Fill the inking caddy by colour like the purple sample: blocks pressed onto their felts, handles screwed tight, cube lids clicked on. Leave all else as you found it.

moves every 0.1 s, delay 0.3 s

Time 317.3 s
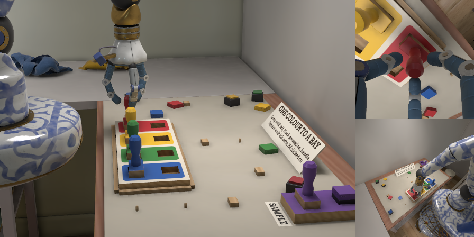C521 R472607567498600499458500591038t500473647i524514647m477513646e435479535

R500500500500446500500
R500499500500446500500t500503500i497498500m501499501
R500499500500445500500t500509500i493495500m506496501
R501500500500447500500t500512500i489494500m510494500
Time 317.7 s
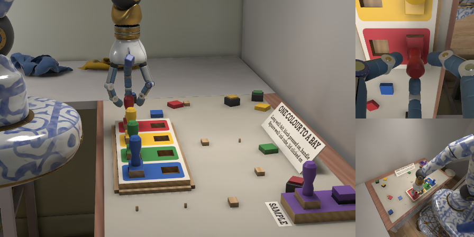C521 R472607567498600499405498532038t500473647i524514647m477513646e438479532

R501500500500456500500t500502499i497498499m503498499
R500500500500467500500t500506498i492495497m508496497
R499500500500482500500t500508496i489493494m512494494
R500500500500494500500t500511496i486492493m514493493
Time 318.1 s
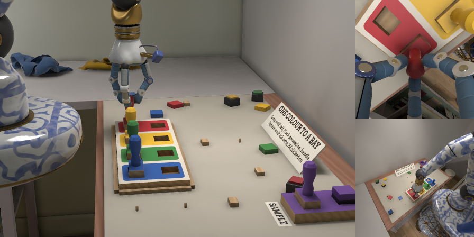C521 R472607567498600499410498456022t500482647i517510647m482510647e441479529

hold
hold
R500502499t500509496
R500504499500502500500e506502499
